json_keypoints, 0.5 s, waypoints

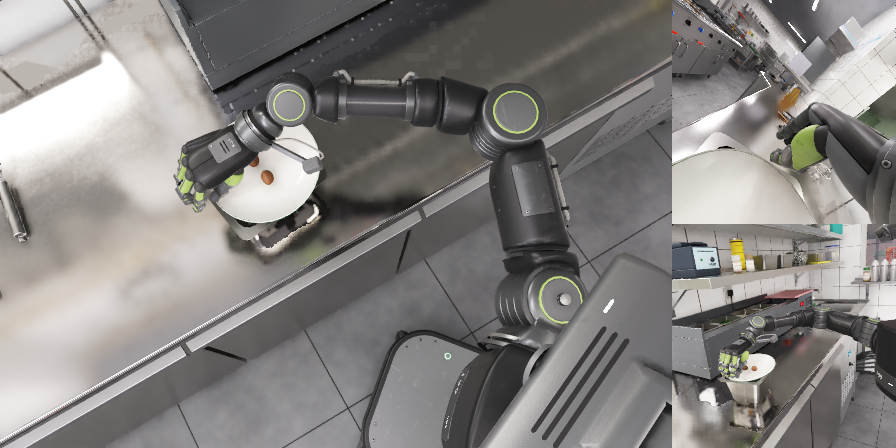R 578 -149 1006, 28 36 -89, 54 71 46, 19, tips 16 31 114, 24 65 113, 6 68 114, -11 68 111, -28 70 99. Camera 250 39 1843, 14 -25 -96, -93 -36 -4
{"arm": {"points": [544.8, -192.7, 1112.8, 567.7, -162.6, 997.3, 588.6, -135.3, 1015.0], "thumb": [15.9, 31.5, 113.6], "index": [24.3, 65.1, 113.1], "middle": [6.5, 67.6, 114.1], "ring": [-11.4, 68.2, 111.4], "little": [-27.8, 69.7, 99.4]}}

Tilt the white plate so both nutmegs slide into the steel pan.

{"arm": {"points": [484.4, -287.9, 1137.1, 518.6, -243.1, 1029.4, 537.6, -218.7, 1052.5], "thumb": [15.9, 32.5, 113.5], "index": [24.6, 68.0, 113.3], "middle": [6.5, 67.9, 114.1], "ring": [-11.4, 68.1, 111.4]}}
